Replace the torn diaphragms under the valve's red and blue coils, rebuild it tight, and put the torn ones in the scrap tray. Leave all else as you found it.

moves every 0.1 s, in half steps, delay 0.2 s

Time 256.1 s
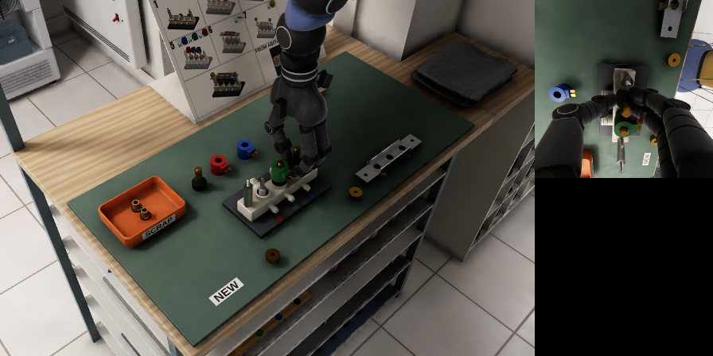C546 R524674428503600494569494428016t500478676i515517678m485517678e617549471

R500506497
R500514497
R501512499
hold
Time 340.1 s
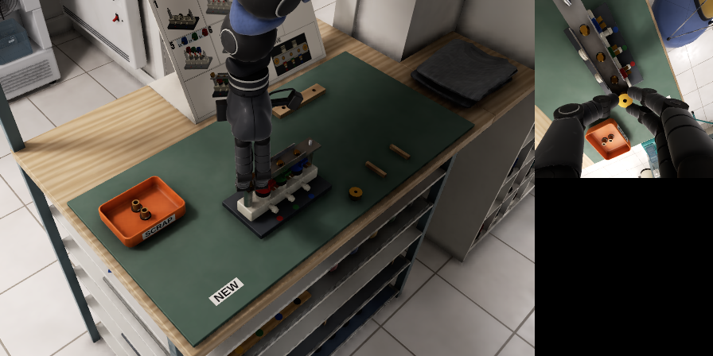C546 R503664408500600495515495401011t500481675i515515678m485515678e598548458

hold
R500496500501534499500
R501496499501562499500
R501498499501548501500
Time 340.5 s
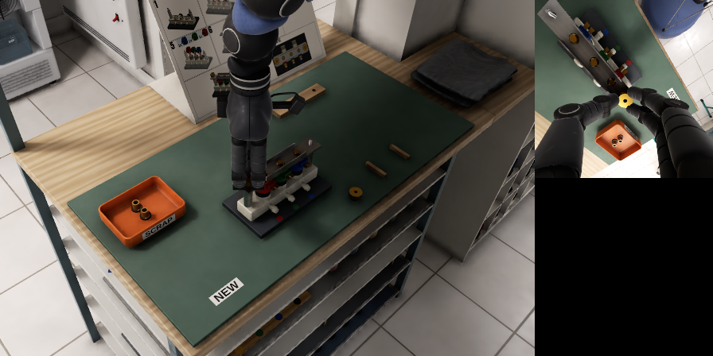C546 R503664408500600495503495400011t500481675i515515678m485515678e599546457

R500498500501520501500e501504504
R500496500i500487495m500483493
hold
R500498500500506500500
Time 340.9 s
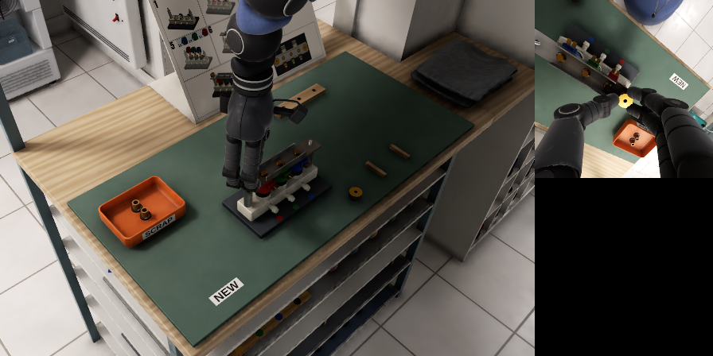C546 R503664408498600495474495404011t500481675i515514677m485515678e599549459

R500496500500534500500
R501496499500558500500e501506504
R500498500501546499500
hold
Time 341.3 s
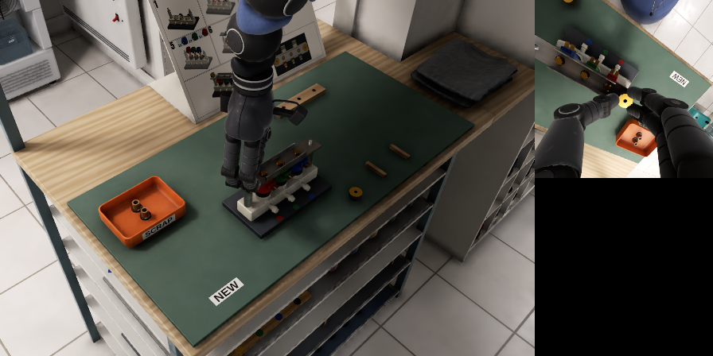C546 R504664408498600495464495407011t500481675i515514677m485515678e600549460

R500496500500504500500
hold
R500498500500504500500
R500498500501518501500e500502500
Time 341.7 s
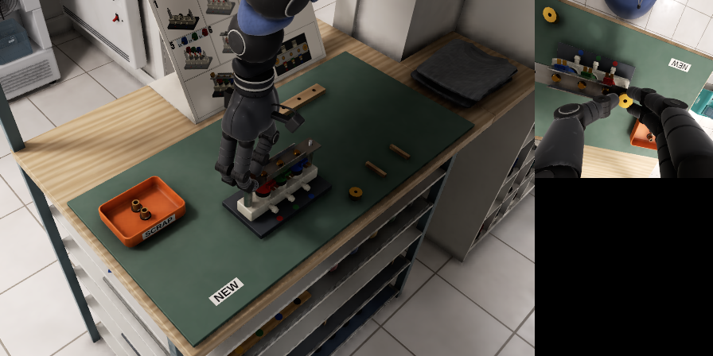C546 R504664408498600496447495416011t500481675i515513677m485516678e600549460

R500496500501532501500
R500496500500526500500i500489496m500481492
hold
hold
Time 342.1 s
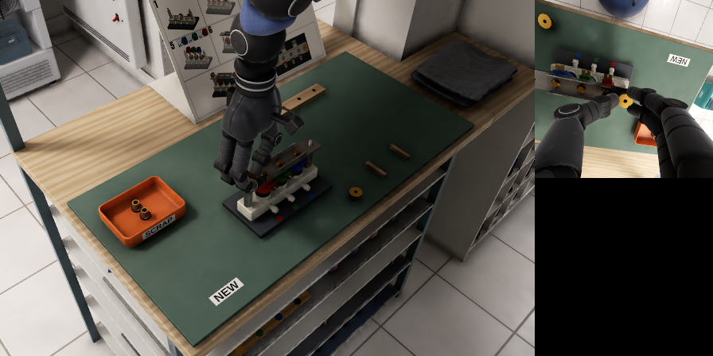C546 R504664408497600496438495422011t500481675i515513677m485516678e600549460

Rt500512496i500492497m500485494
Rt500504499i500497499m500495498
Rt500499500i500501500m500501500
Rt500498500i500502500m500502500
R497496500t500497500i500503500m500502500
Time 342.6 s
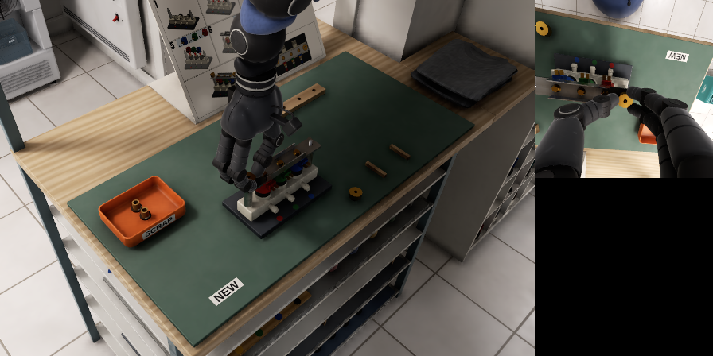C546 R504664408497600496435495425013t500480676i515514678m485518679e600550461

Rt500496500i500504500m500503500
Rt500495500i500509499m500506499
Rt500498500i500509499m500505499
R500496497t500499500i500508499
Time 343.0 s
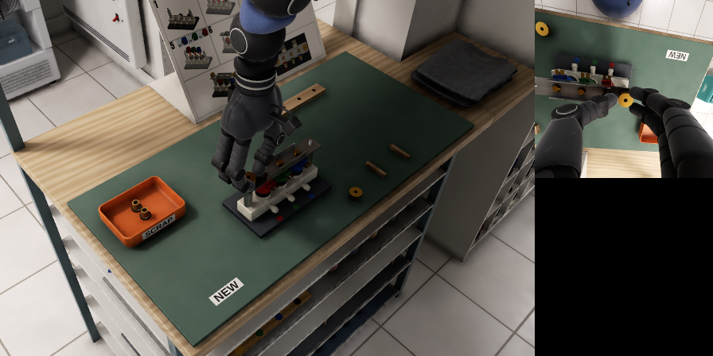C546 R504664408497600496434495425021t500477676i515519678m485521679e600550461

R502480496i500503500m500501500
R502460496501498499500t500499501i500499501e506466486
R510458499501478499500e513454485
R520470501500452500500e519464494
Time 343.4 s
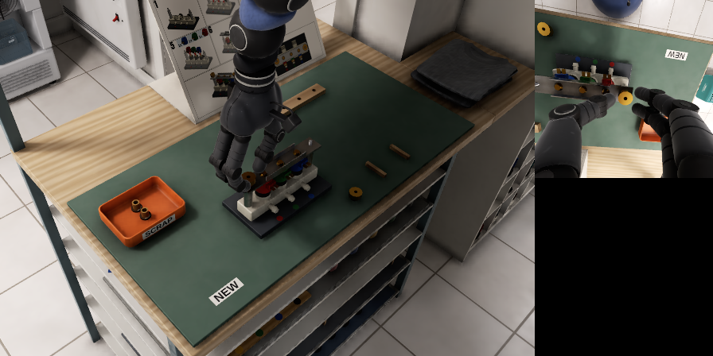C546 R504662408497600496434495425028t500475676i515527677m485525678e600549460

R530484505500428500500e525470501
R535492508500412500500e524470499
R538492508500404500500e524468497
R539492507500400500500e524470497
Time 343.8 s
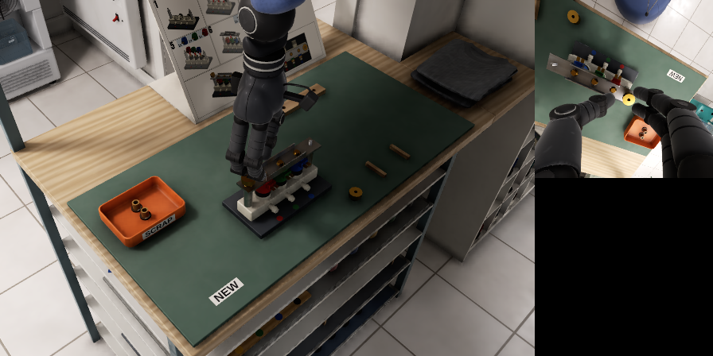C546 R508656409498600496468496405028t500474677i515525678m485525678e605540458

R539494507500400500500e523468492
R539496507500400500500e522468491
R539496507500400500500e520468489
R539496507501400499500e519466488
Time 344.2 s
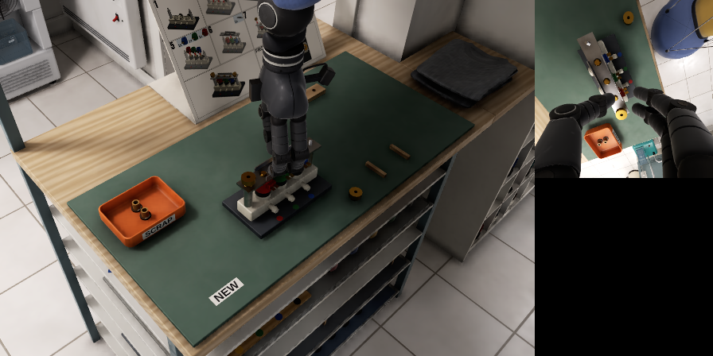C546 R516655411501600496530496405028t500474677i515525678m485525678e610532457

R538496505501400499500e517466486
R539496507500398500500e520466486
R542496507499396499500e523466487
R542498507500396500500e525468485
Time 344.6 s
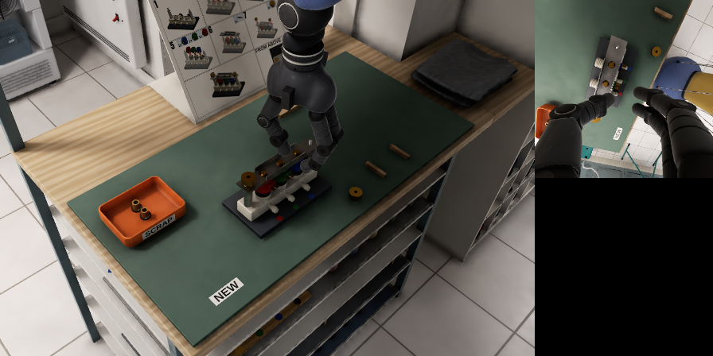C546 R525655414504600498591496458028t500474677i515525678m485525678e615525454

R542498507500394500500e526468487
R542500507500394500500e526470489
R542502507500396500500e526472489
R541508506500396500500e526478492
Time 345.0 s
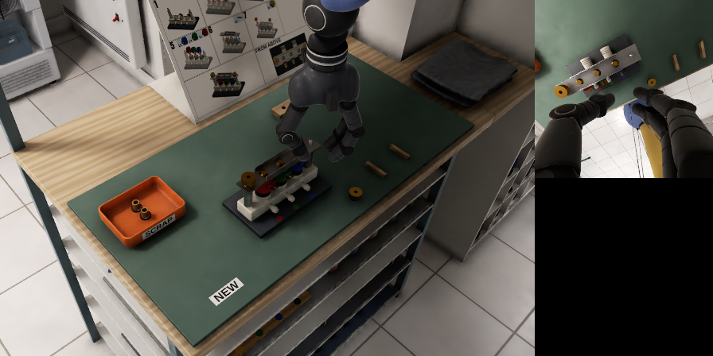C546 R534655416504600501594496533028t500474677i515525678m485525678e621517451

R539510507500398500500e527482497
R541512508500400500500e527486499
R541518508500400500500e527490502
R542526507500400500500e522496506
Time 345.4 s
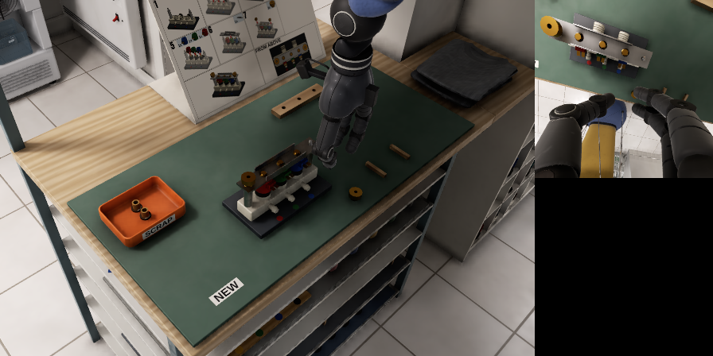C546 R542657418502600504546496589028t500474677i515525678m485525678e627511449

R541536508500400500500e517504512
R537550507500406500500e510530534
R531566504500422500500e509576571
R523570504500444500500e506604588
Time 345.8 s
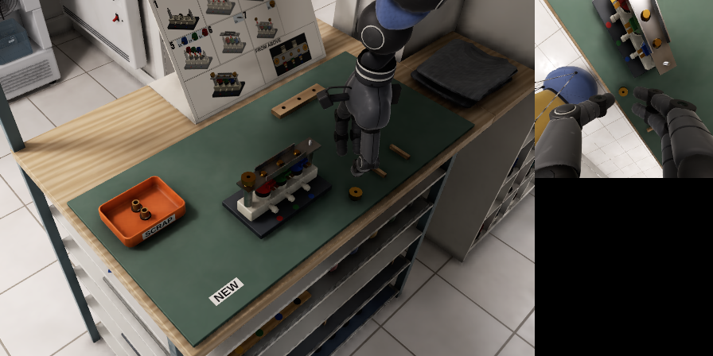C546 R550663420499600504483496599028t500474677i515525678m485525678e632509450

R514560503500470500500e499600575
R504538499503488500500e496568548
R502516493
hold
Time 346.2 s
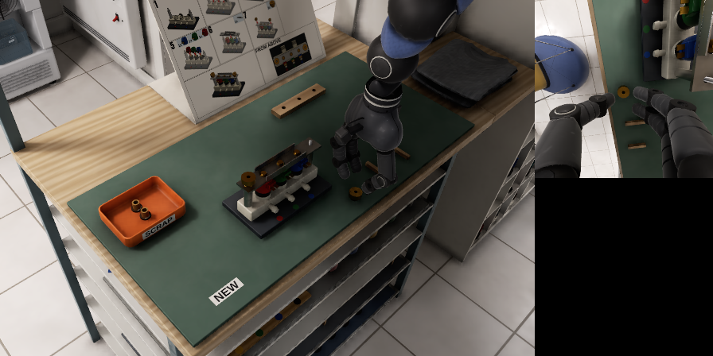C546 R555677422498600503444496583028t500474677i515525678m485525678e633526464

R500494497500502500500
hold
hold
hold
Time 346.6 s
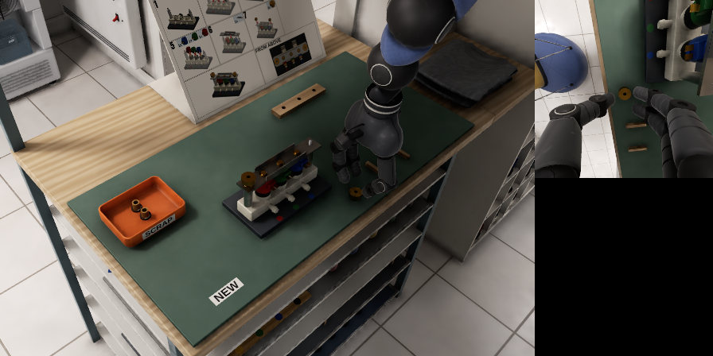C546 R555679421498600504443495582028t500474677i515525678m485525678e632530466

R497510497500490500500
R497520497500482500500
R499528499
R501528499500496500500
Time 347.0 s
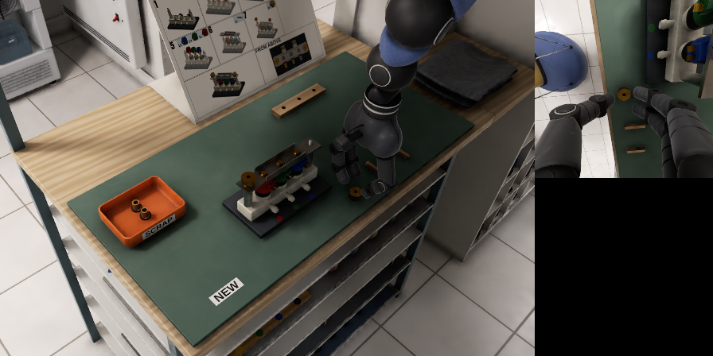C546 R555680421497600503441496581028t500474677i515525678m485525678e632530467

R501524499
R500514497
R502506496
hold
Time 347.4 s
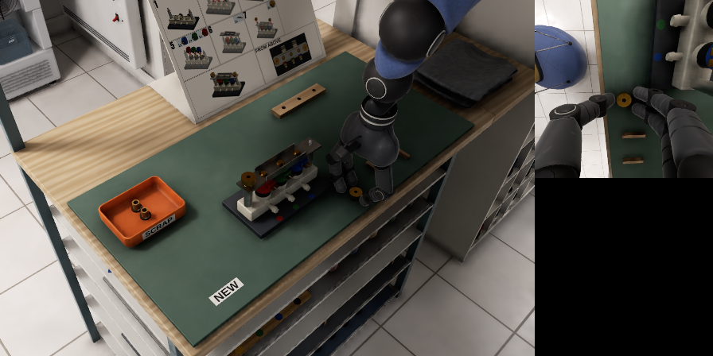C546 R555686422497600503437496577028t500474677i515525678m485525678e629534468

hold
Rt500505500i500495500m500496500
Rm500495500
Rt500506500i500494500m500495500
Rt500506500i500494500m500495500
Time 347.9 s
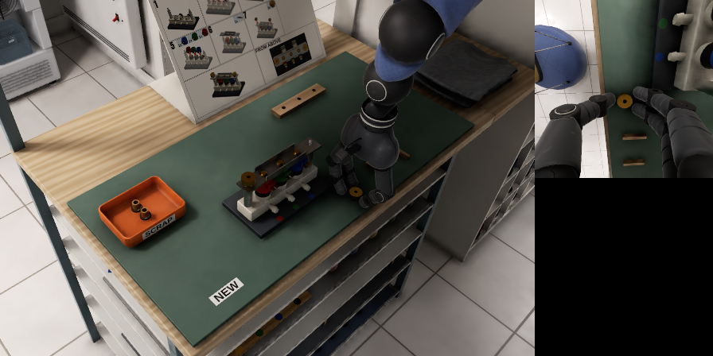C546 R555687421497600503437496577027t500475677i515524678m485524678e629535468

Rt500506500i500494500m500495500
Rt500501500i500498500m500499500
Rt500508497i500495498m500495498
Rt500515493i500490495m500490496
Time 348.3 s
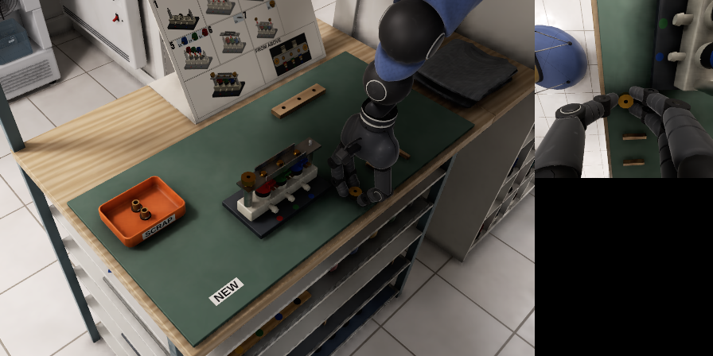C546 R555687421497600503437496577016t500480677i515518679m485519678e629535468

Rt500521490i500485493m500485494
Rt500519491i500486494
Rm500485494
hold
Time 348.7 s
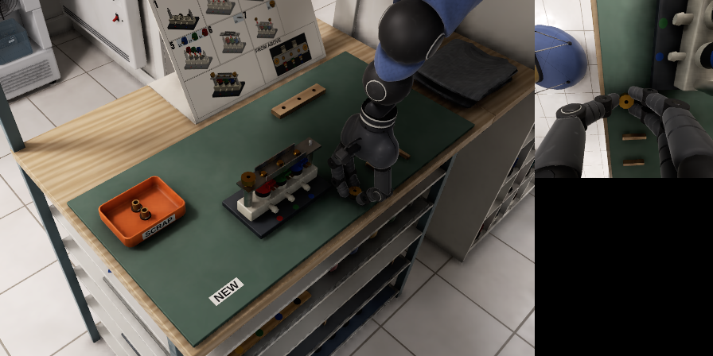C546 R555687421497600503437496577012t500483676i515516678m485518678e629535468

hold
R500494497
R500488497
R500470497
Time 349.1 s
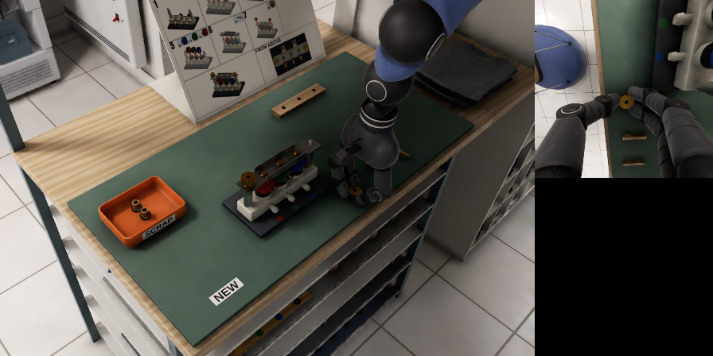C546 R555687421497600503437496577011t500483676i515516678m485518678e629535468

R499450499e522470491
R496424501e533454485
R490404501e540448481
R479394506e539448477
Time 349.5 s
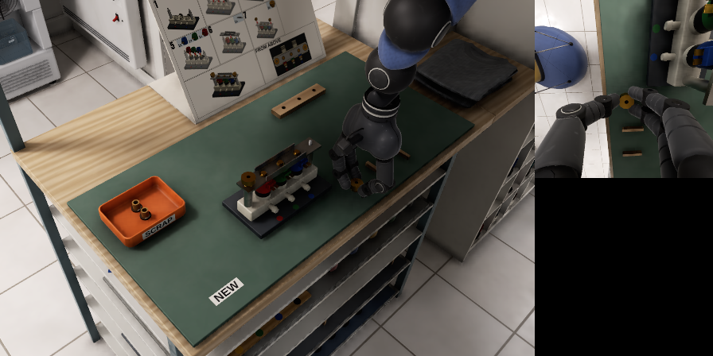C546 R555680422497600503437496577011t500483676i515516678m485518678e631531467

R468398513503500500500e528452474
R451422524e502468476
R433450530e477480475
R422480537503500500500e451468453
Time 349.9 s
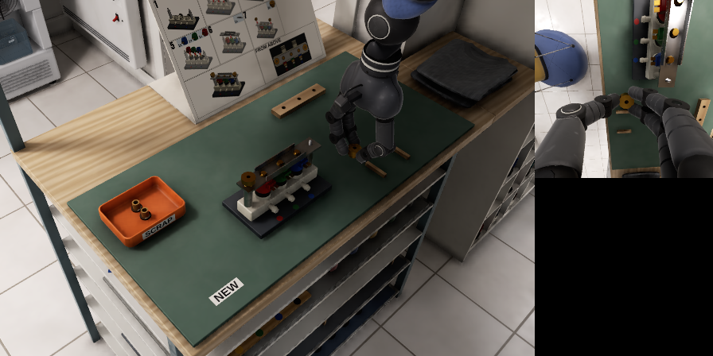C546 R550659424497600504437495577011t500483676i515516678m485518678e639520462

R424500536e437452430
R444512525e445466445
R471518513e467494476
R491514505
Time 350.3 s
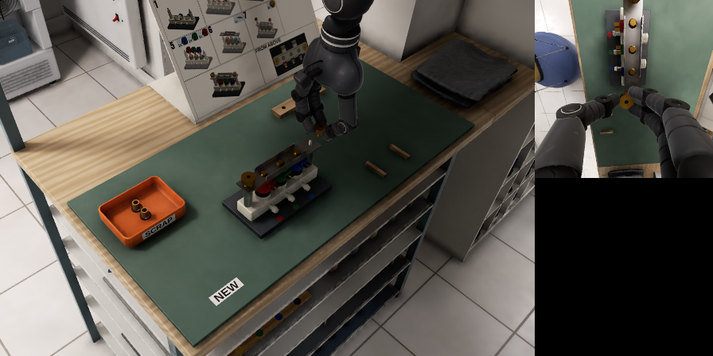C546 R534656432497600505437494577011t500483676i515516678m485518678e630512452

hold
R500498497501500501500
hold
hold
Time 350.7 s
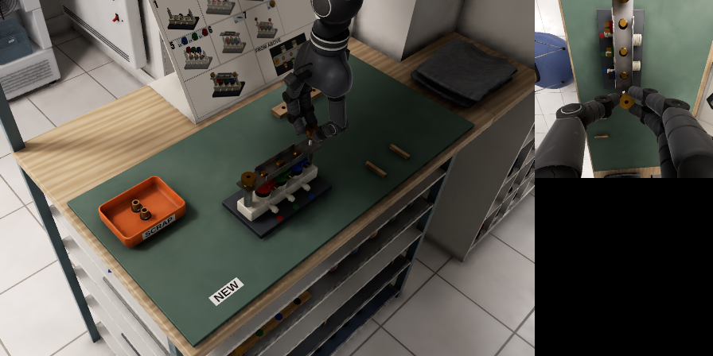C546 R532659434497600505437494577011t500483676i515516678m485518678e626511448

hold
R504498496500506500500
R506500495500510500500
R503510494501508501500
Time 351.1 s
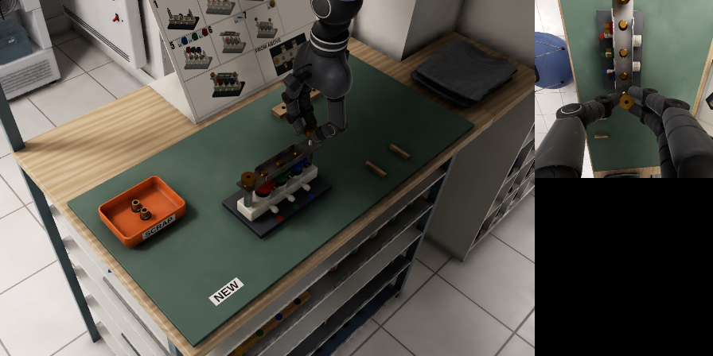C546 R532659433497600506437493577011t500483676i515516678m485518678e625511448

R500518497
R500514497500502500500
hold
hold
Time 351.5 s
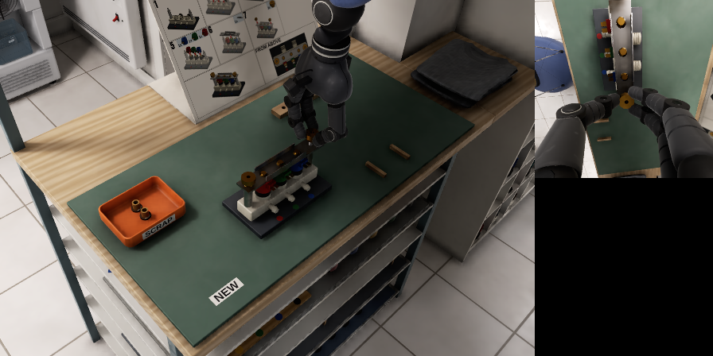C546 R532662433496600506441493580011t500483676i515516678m485518678e625512449

hold
hold
R500502497
R500508497t500517493i500486495m500484494
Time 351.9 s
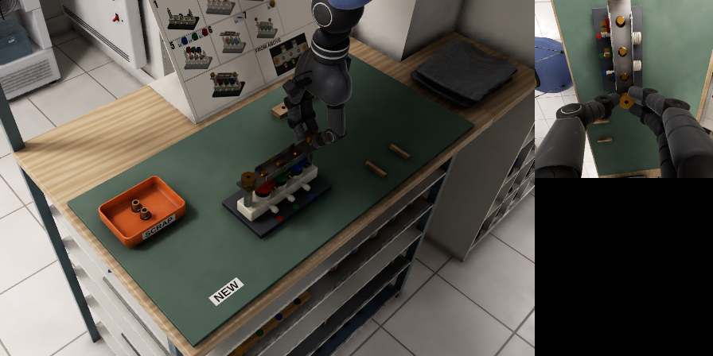C546 R532662433496600506441493581011t500483676i515516678m485518678e625513450

hold
hold
R502498496
hold
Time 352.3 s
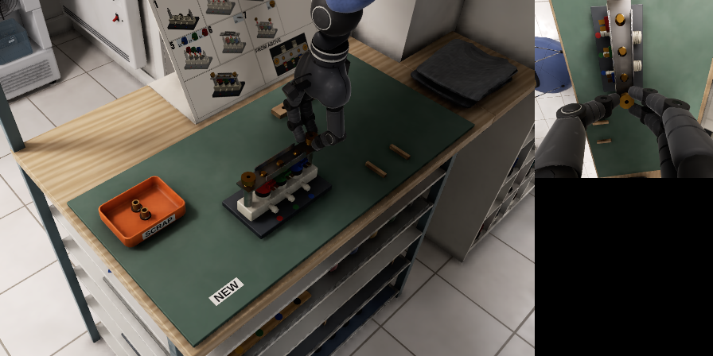C546 R532664433496600506441493581011t500483676i515516678m485518678e624514450

R502498496500504500500
R499496496500528500500e498534530
R499496496500556500500
R496496496500578500500
R496496496501594499500
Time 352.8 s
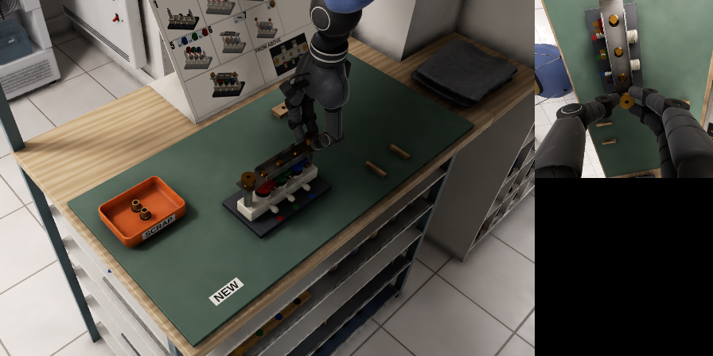C546 R532664433497600506453493588011t500483676i515516678m485518678e624516452

R494496497500602500500
R496496498500606500500
R497496500500606500500
R496496501500608500500e489536521
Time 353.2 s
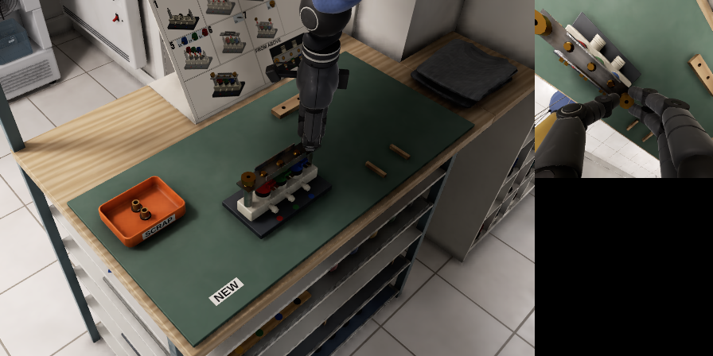C546 R531663433501600507510493599011t500483676i515516678m485518678e622522456

R497496503500608500500
R499496501501606499500
R500496503501606499500e502538526
R500496503500604500500
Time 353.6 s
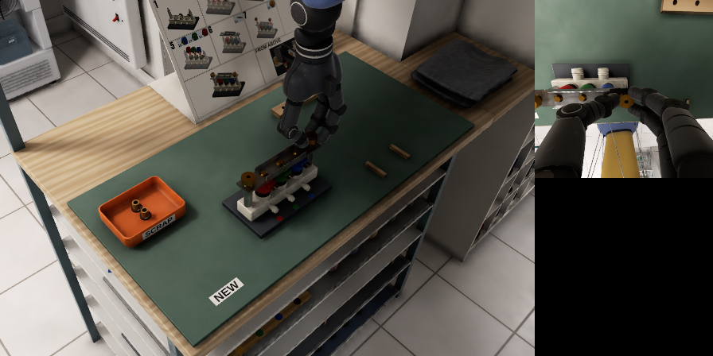C546 R530663434506600503582494556011t500483676i515516678m485518678e621529461

R503496503500602500500e513536529
R503498503500598500500
R503496503501592499500e514522517
R506496503501592499500e517516515
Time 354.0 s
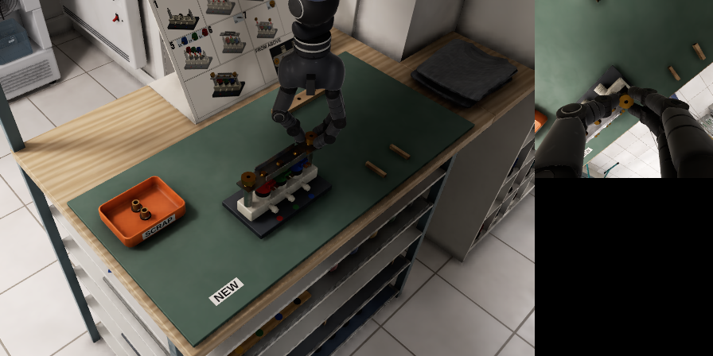C546 R530663435506600497599493484011t500483676i515516678m485517678e623537467

R504496502501594499500
R507496502500596500500e523532528
R507498502500596500500
R508496500500596500500e523532525
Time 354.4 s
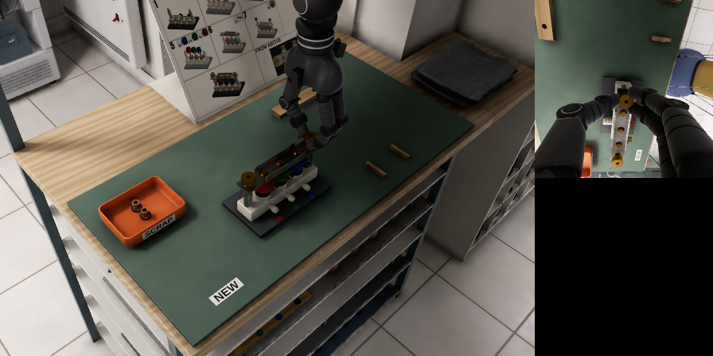C546 R531663435504600495573493432011t500483676i515516678m485518678e627541471

R507496499500598500500
R509498497501598499500e521528519
R509498497501598499500e516528517
R507496496500596500500e515526516
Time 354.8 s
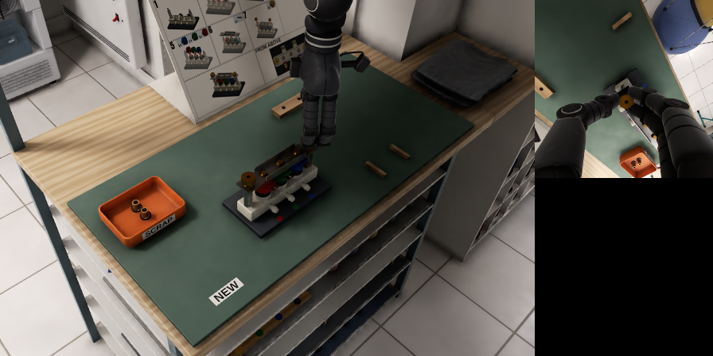C546 R532663436499600493511493401011t500483676i515516678m485518678e632548476

R509496495500594500500e514522515
R507498493500594500500e510518510
R506498492500592500500t500516493i500485494m500482493e501520507
R504496493500592500500e500516506
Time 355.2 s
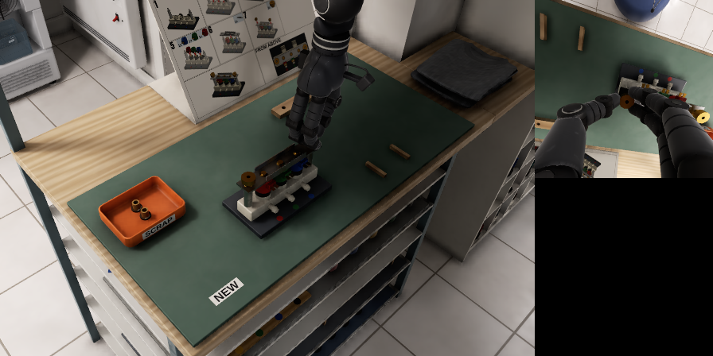C546 R533663435494600495437493423011t500484676i515516678m485519678e635552479

R504496493501592499500e493514504
R503498492501594499500e489514502
R503498492500594500500e490512501
R502496493500594500500e484512498
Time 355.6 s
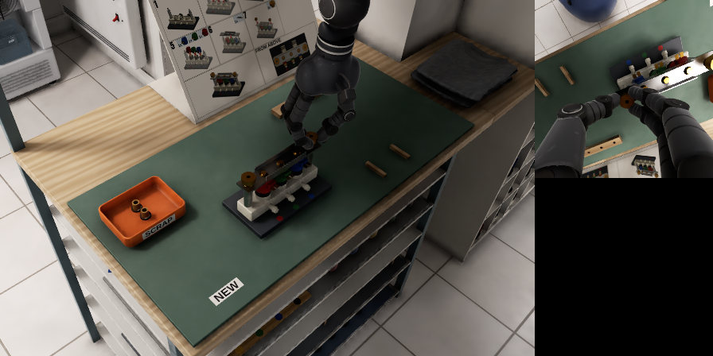C546 R533663434493600500402493480011t500484676i515516678m485518678e635555480

R502498493500588500500t500512495i500488495m500486494e483508497
R500498494501566499500t500504499i500496499m500495499e486486491
R502496496501542499500t500499500i500501500m500501500e489472486
Rt500498500i500502500m500502500
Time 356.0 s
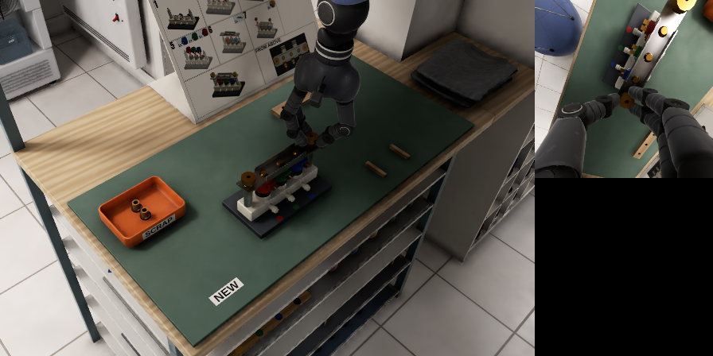C546 R533664434494600504410493543011t500484676i515517678m485518678e632557480

R503498497500506500500t500497500i500503500m500503500
Rt500496500i500503500m500504500
R500498497t500493500i500506499m500506499
Ri500506499m500504500
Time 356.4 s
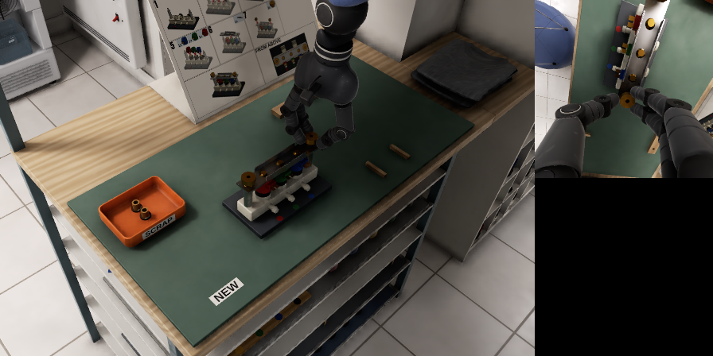C546 R533663433495600505417493555017t500481676i515520679m485521678e631553478

Rm500501500
R499492499499496499500i500501500m500499500e499492496
R497484500497494497500i500499500e503478492
R496480501497478497500e506460486
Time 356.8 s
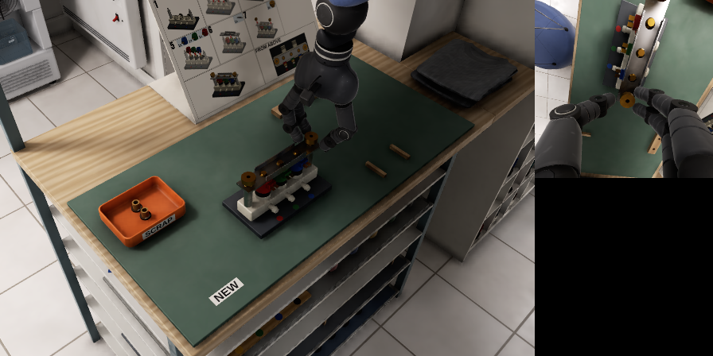C546 R533663433495600504416493555029t500475677i515526678m485526678e631553478

R499486501499450499500e507466487
R500490500499424499500e510476493
R503496500500410500500e511488498
R501496501500404500500
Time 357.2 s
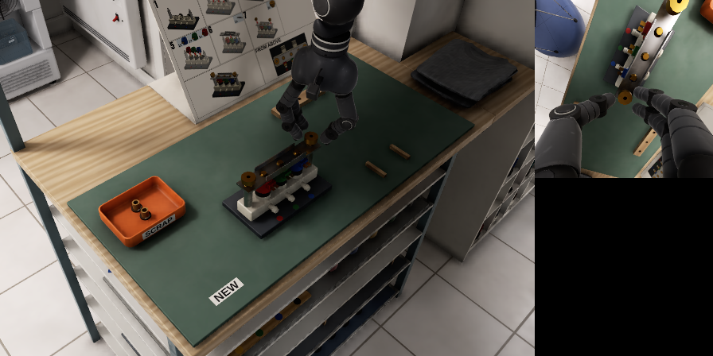C546 R532661434496600502405495532028t500474677i515525678m485525678e631546475

R500498500500402500500e506488497
R499496499500402500500
R499496499500404500500
R499498499500410500500
